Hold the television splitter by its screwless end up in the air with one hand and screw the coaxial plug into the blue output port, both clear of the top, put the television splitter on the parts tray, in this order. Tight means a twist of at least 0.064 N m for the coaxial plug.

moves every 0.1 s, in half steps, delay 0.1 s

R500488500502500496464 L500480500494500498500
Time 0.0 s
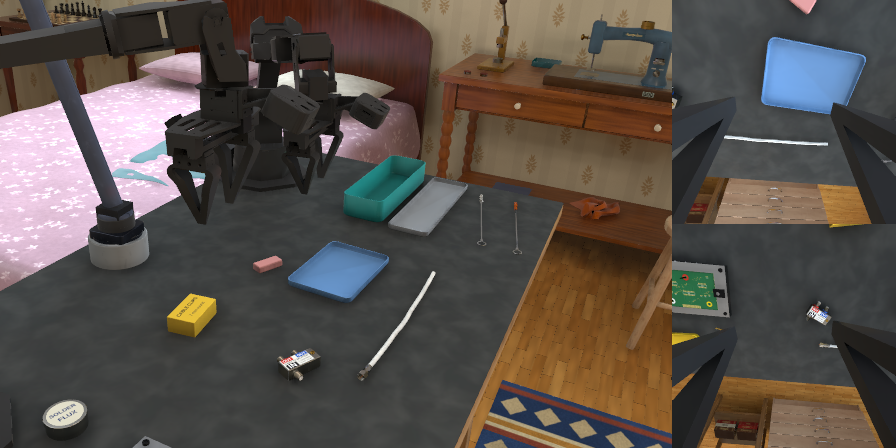C526 R470578422499600499533501594066 L497596489500600502534498594066

R506494502502496496500
R518502504502490496500
R536518508504476498500
R556538512504462498500
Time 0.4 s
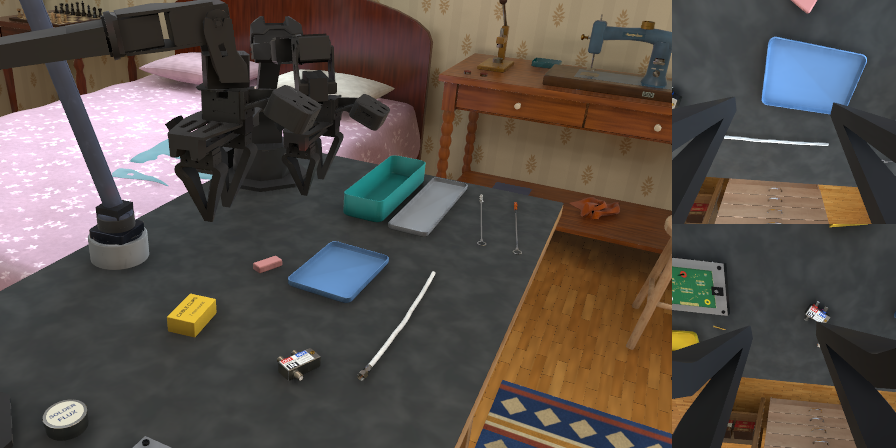C526 R471579422499600500530501595040 L497596489500600502534499594066

R576554516506446496500
R594570520508432494500
R606582524508422492500
R612588524510420490500
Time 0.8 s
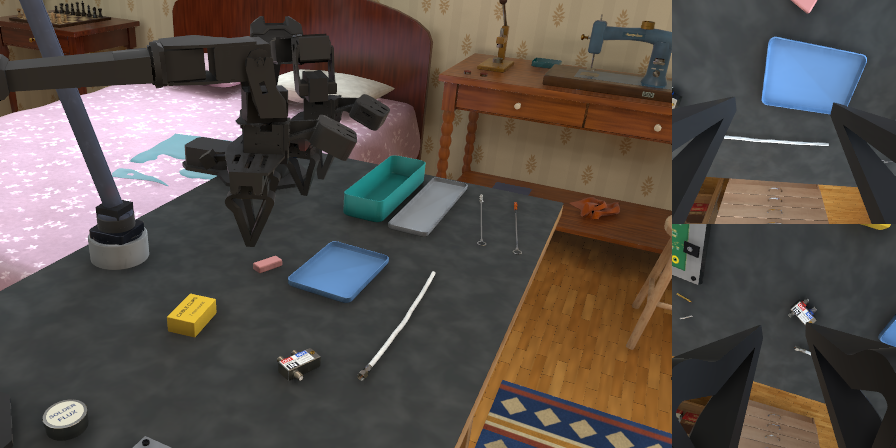C526 R482589424498600502497498600030 L497596489500600502534499594066

R612592524510420488500
R610592524510422486500
R608594524508422484500
R606596524508424482500
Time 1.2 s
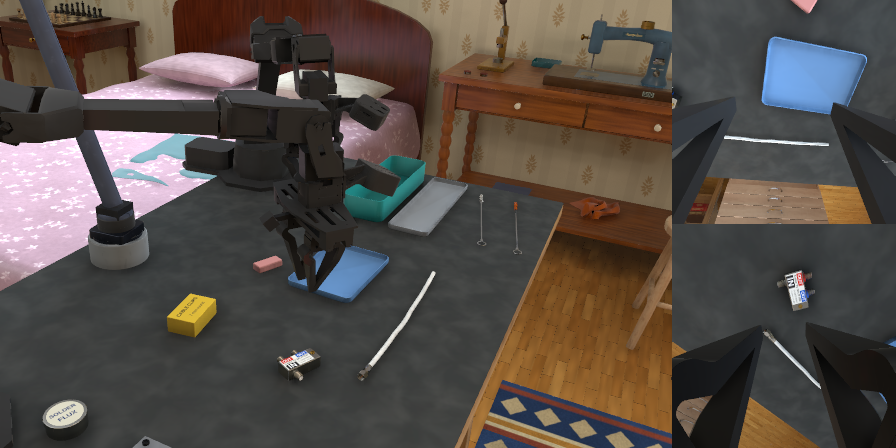C526 R499606428500600506451495587030 L497596489500600502534499594066

R600596522506430484500
R590592520506440484500
R574582516504454488500
R558568512504466490500
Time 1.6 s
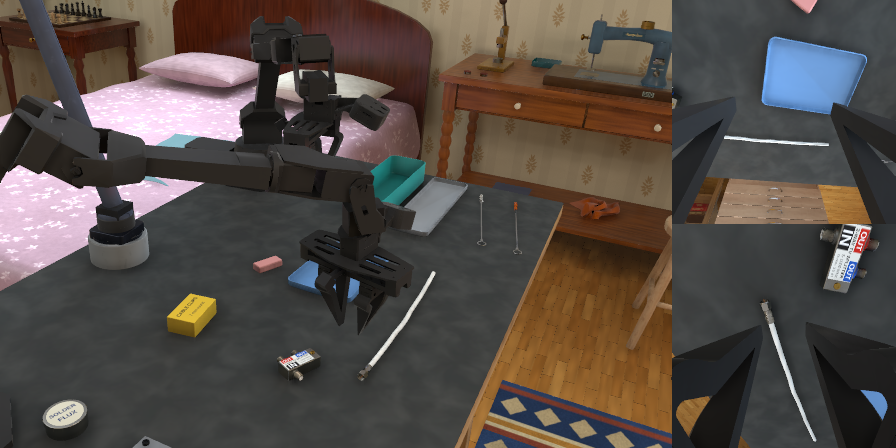C526 R513624431503600509421497561030 L497596489500600502534499594066

R542548510502480494500
R528528506502488496500
R520510504
hold
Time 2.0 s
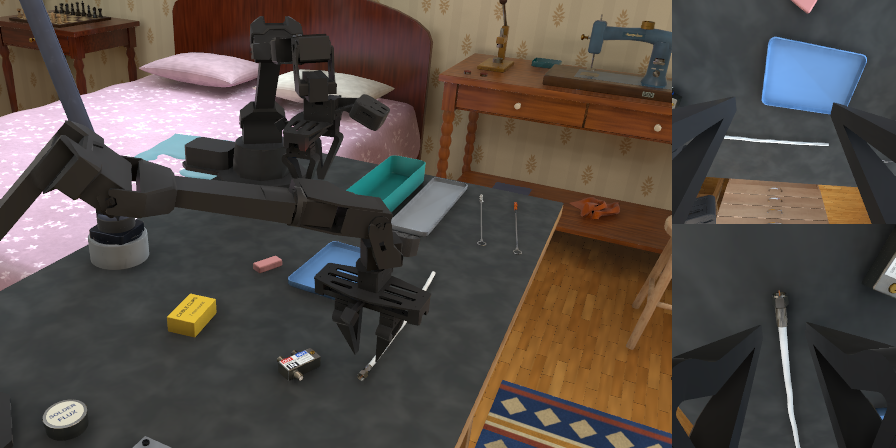C526 R518634432502600510414497550030 L497596489500600502534499594066

hold
hold
R510486502
R508494502
R506504502504500496500
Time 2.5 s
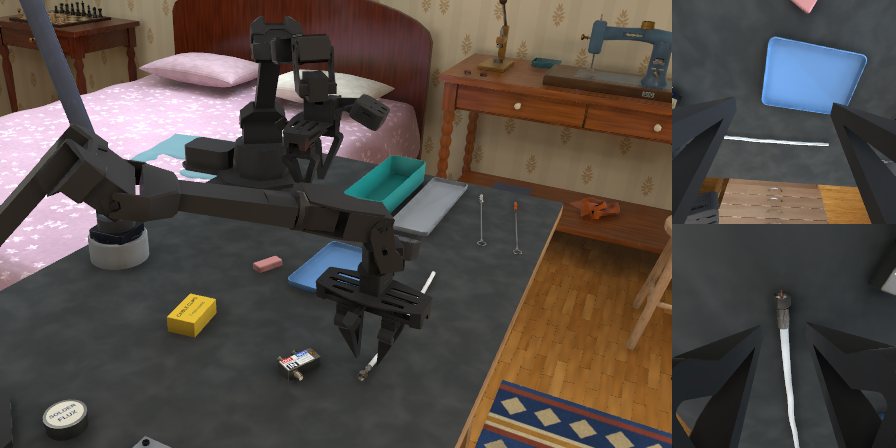C526 R518635432502599510413497550030 L497596489500600502534499594066

R504514502
R504520502504502498500
R506518502
R506510502
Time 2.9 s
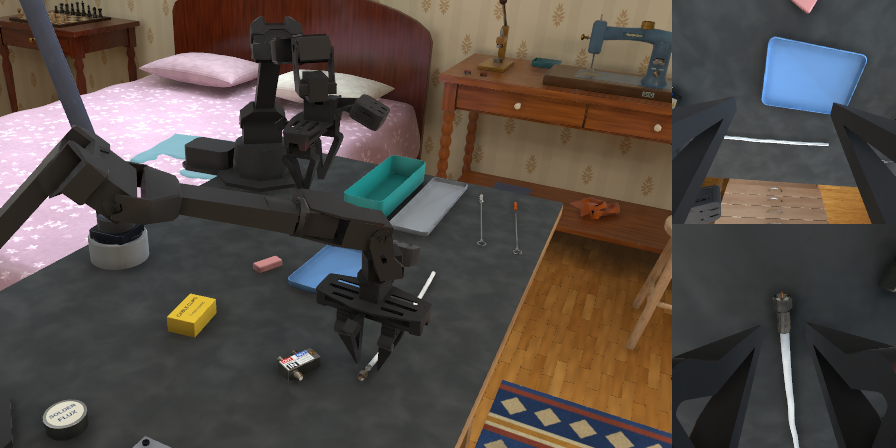C526 R518638432503599511413497550030 L497596489500600502534499594066

hold
hold
hold
R504492500502500498470
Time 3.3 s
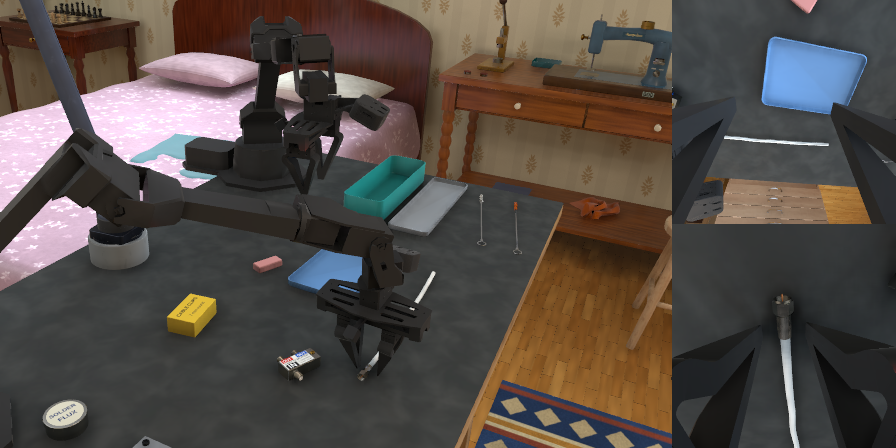C526 R519640433503599511414497550030 L497596489500600502534499594066

hold
hold
R504492500
hold
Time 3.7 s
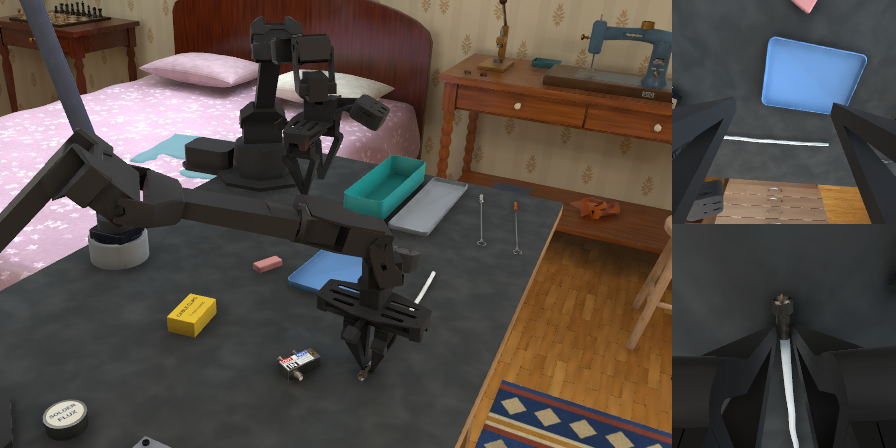C526 R519640433503599511414497550008 L497596489500600502534499594066

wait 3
R508466500502500494500 L502470502492500504462
R512440502504500490500 L506464504488502510500
R512416504506500488500 L512460504482504524500
R512390508508500486500 L522454506474506538500
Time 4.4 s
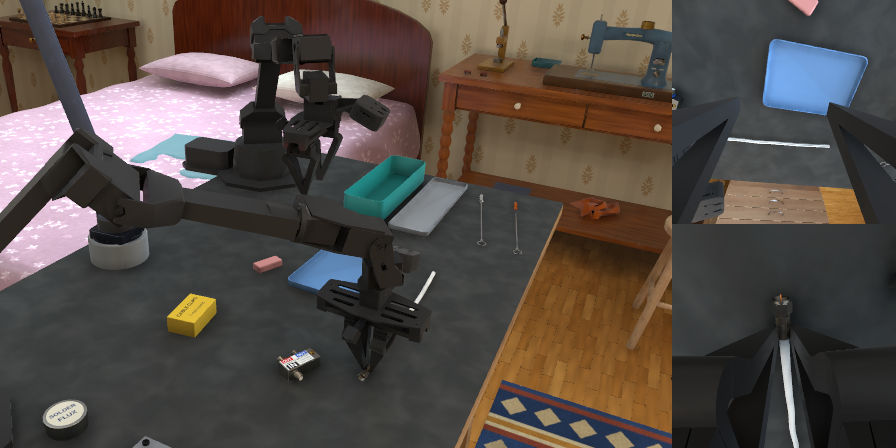C526 R519640433503599511414497550008 L497596489497600501534500594056

R510364514514498478500 L530442506462508552500
R506350524520496470500 L540432506450510564500
R500344540522488452500 L548426504440512570500
R496348556518480436500 L558426502430510572500
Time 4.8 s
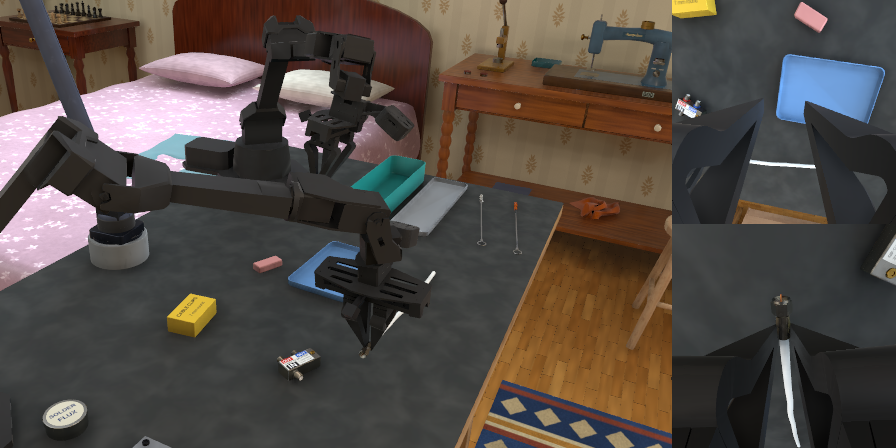C526 R519629434507598516413499549008 L500594489471595490537521591028

R490360574508472422500 L566420502422508568500
R484374588500468416500 L572416502414506564500
R482394594488468414500 L582422504408500556500
R484408594482470414500 L590438506406492550500
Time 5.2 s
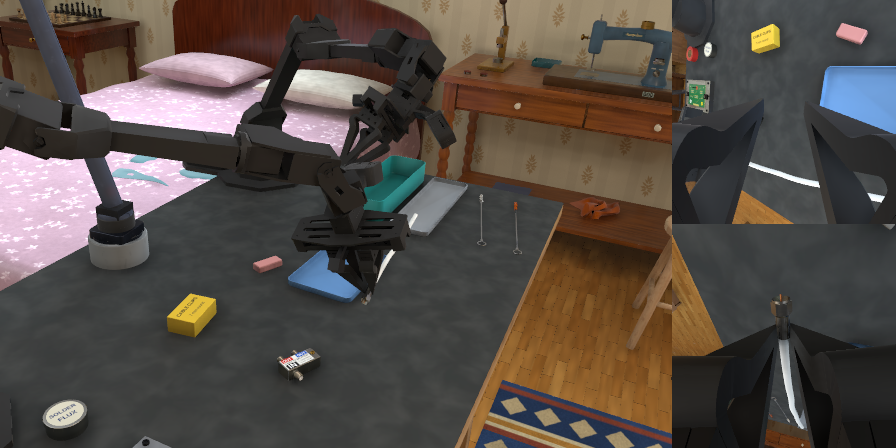C526 R518612443537590523412527538008 L511585490437567461525565571028

R486422594478472420500 L596468504404482542500
R486432594478472428500 L594504498408474536500
R488452594478472438500 L566548484424470526500
R490468592478474448500 L528582472444470518500
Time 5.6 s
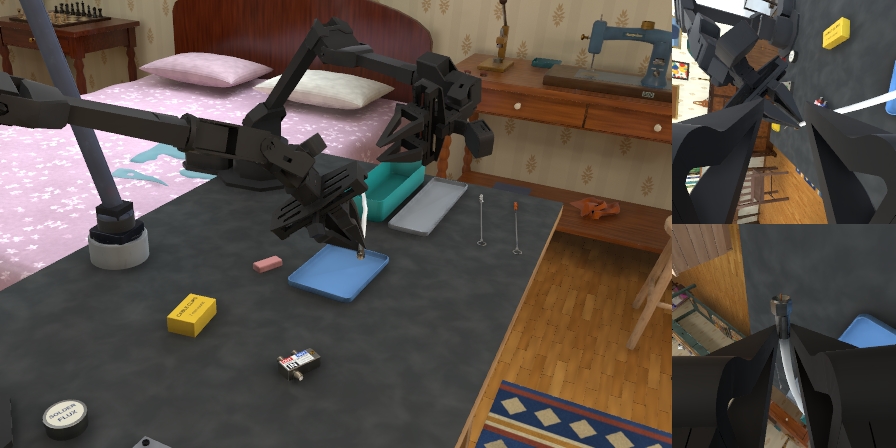C526 R515605458567572521425563521008 L526580490428522434503596529028

R494470590482478458500 L486588462466478512500
R496480588484482468500 L456576460482486506500
R498478580490486476500 L442540464490492502500
R502472570496492482500 L440506470492496498500
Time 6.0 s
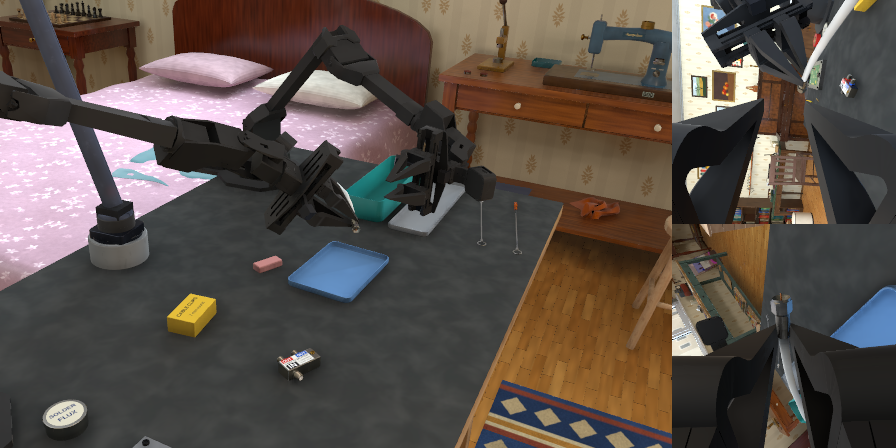C526 R513603472579557522440580506008 L528594486437499422493600504028

R502474550 L454484480494498496500
R504476534 L470468488
L484458494
hold
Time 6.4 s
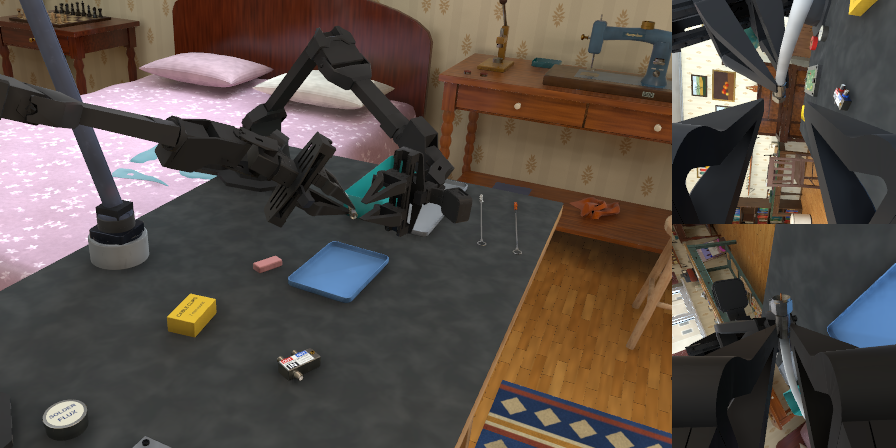C526 R513603480581554524445583501008 L520601482438499422492600505028

hold
R504478506 L496458500492498494500
hold
hold
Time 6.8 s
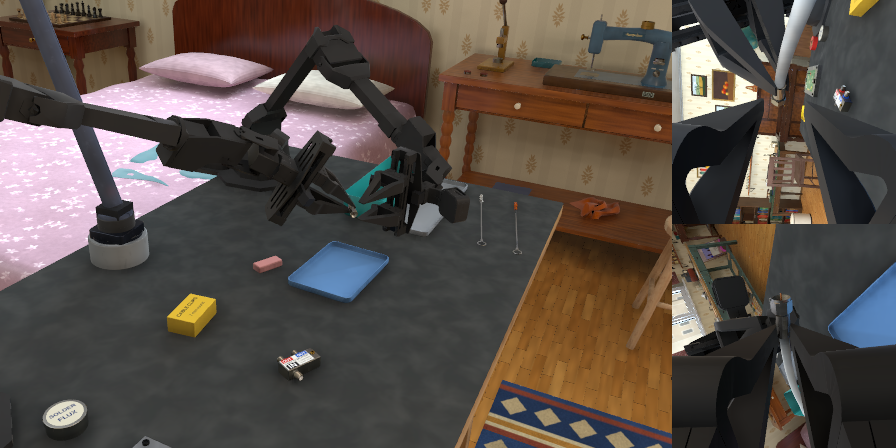C526 R513603481581553523445583501008 L519601482438499421492600505028

hold
hold
L496470488492500496500
L492480478492500498500
L486482470490500498500
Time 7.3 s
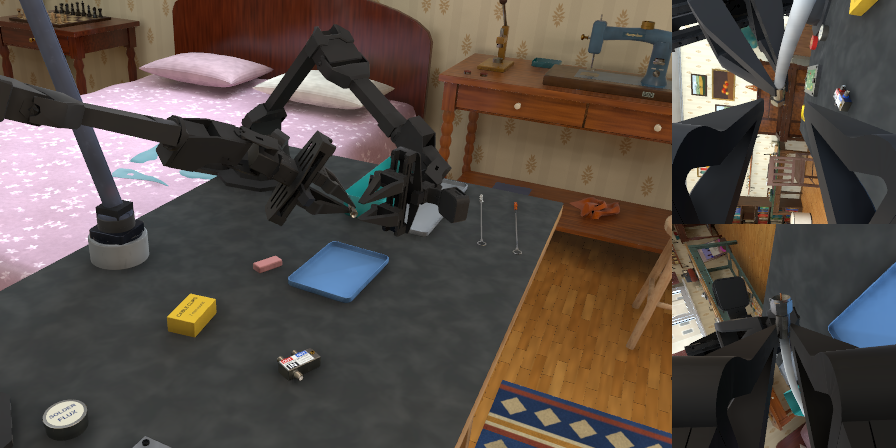C526 R513603481581553523445583501008 L519600482439499421492600505028

L484484466
L486482470492502498500
L490480478492500498472
L496480486
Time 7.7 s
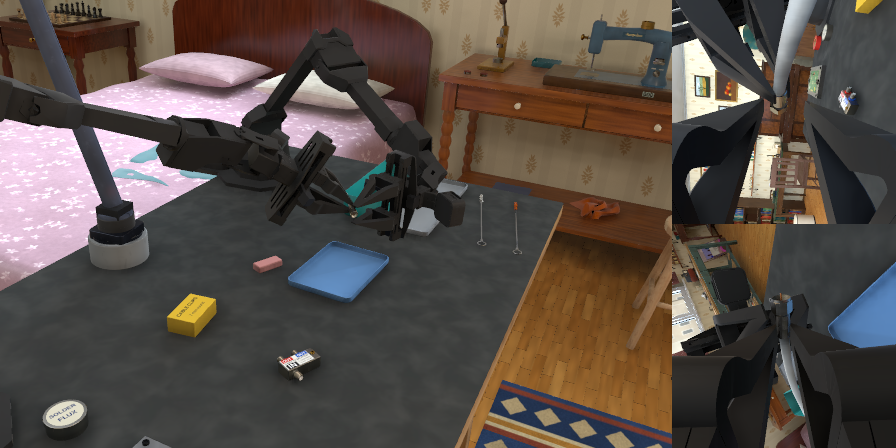C526 R513603481581553523445583501008 L516600478438497422492600502028

hold
hold
hold
hold
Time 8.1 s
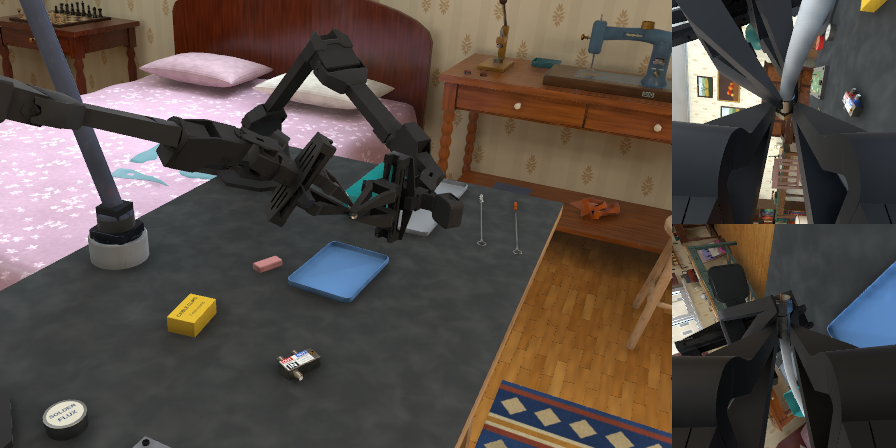C526 R513603481581554523445583501008 L516600477438496422491600501011

hold
hold
R504474506504500494520
hold
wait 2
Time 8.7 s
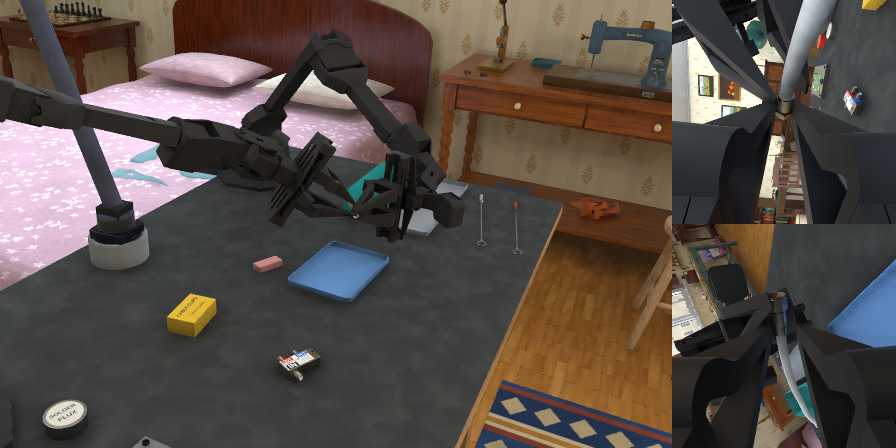C526 R513604482581554523445583502021 L517600477439495421491600501011

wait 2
R496462500502498494519
R484452492502496496500
R466448474506498502500
R448440446516506512500
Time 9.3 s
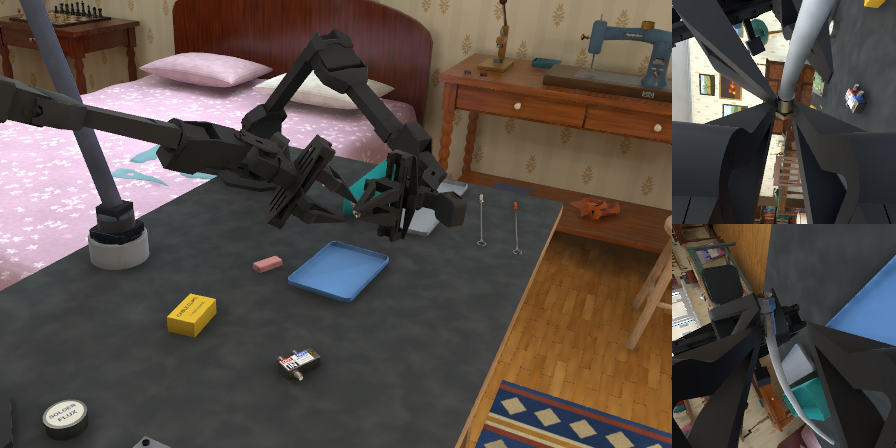C526 R512605482581555523444583501036 L517599477439495421491600501011

R440444412528516524500
R441466378538528538500
R443504360546536550500
R445526358554542556500
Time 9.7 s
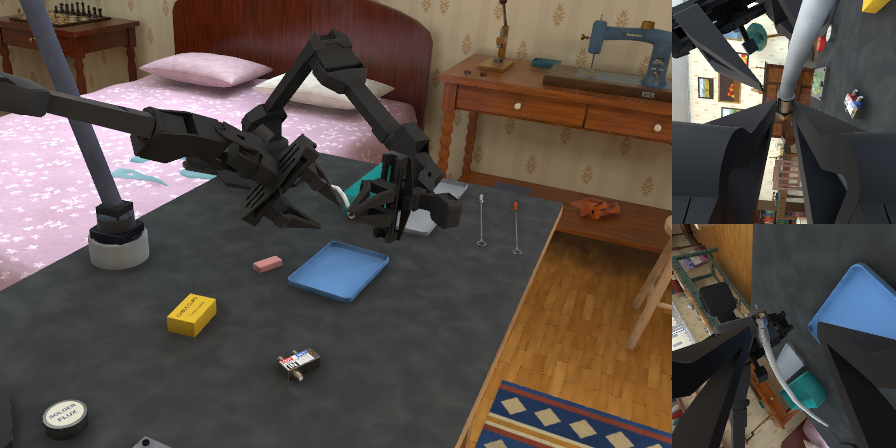C526 R503603471574563524433574509046 L515600476438495422491600501011

R449536362560550556500 L504486498498500498500
R455540364564556552500
R463550372564562548500
R472564380560564544500
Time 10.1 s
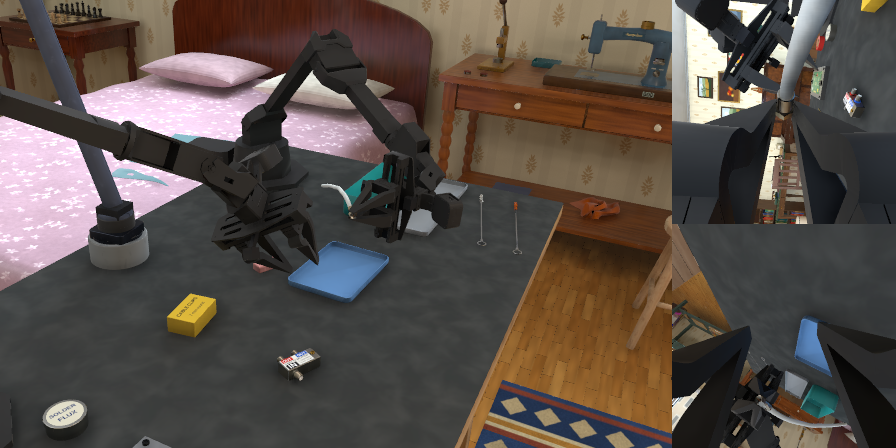C526 R494613448556578527420543543046 L515600476438496422491600502011

R482570398552560540500
R490566422542552532500
R498558448530538524500
R506544474518524514500
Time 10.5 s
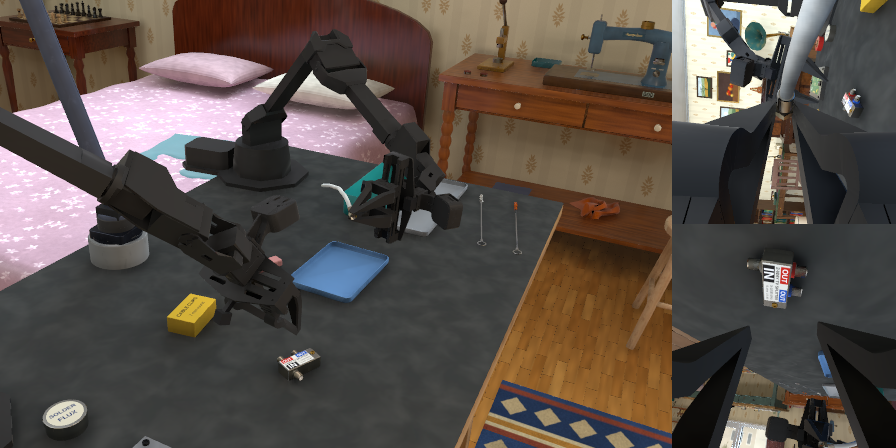C526 R490625430547582533433508574046 L515600476438496422491600502011

R510524490510514506500
hold
hold
R506496498
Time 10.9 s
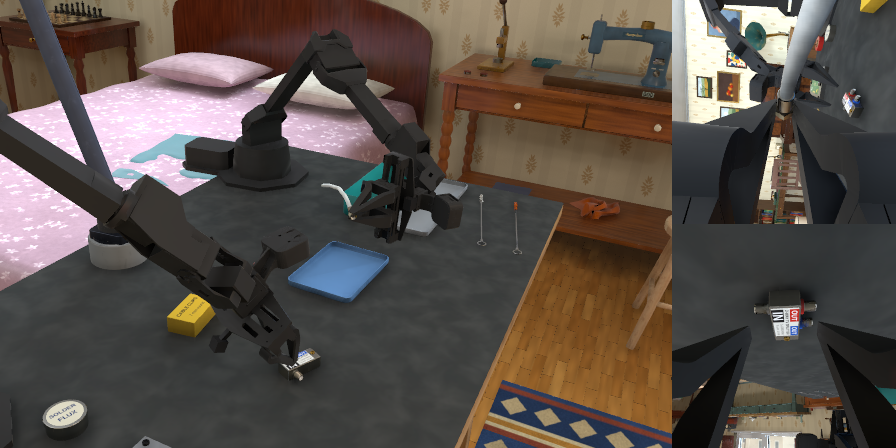C526 R490631427545582535441498581046 L515600476438496422491600502011

hold
hold
R506504502500500500500
R506512504
R508520506
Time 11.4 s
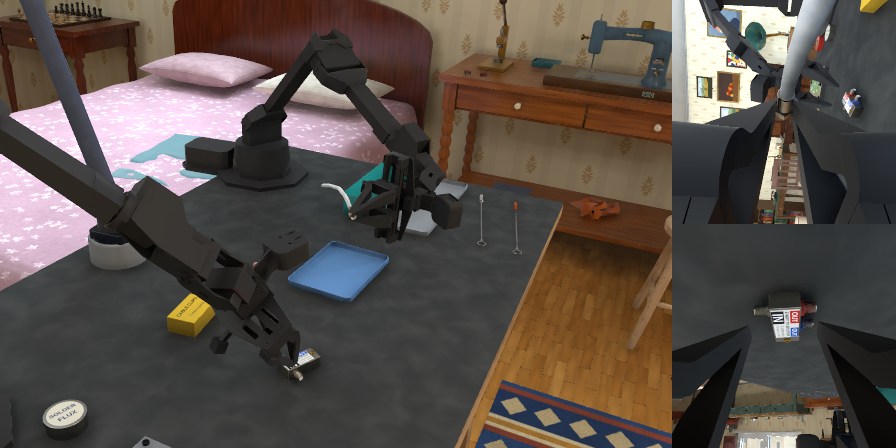C526 R490632427544583535442497581046 L515600476438496422491600502011

R512520508500500498500
R512516510
R512508508
hold
